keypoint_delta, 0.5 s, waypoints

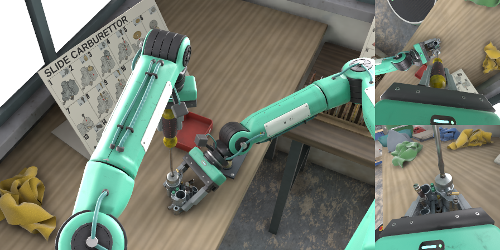R -33 1033 648, -72 46 -51, -58 1 82, 75. L -45 772 664, -1 100 2, -100 -1 -10, 31. Base. Camera 1053, -1 76 65, 100 1 0

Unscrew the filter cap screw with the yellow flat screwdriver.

R500500499494503510506500495 L501502501531501504470500498 B500500500
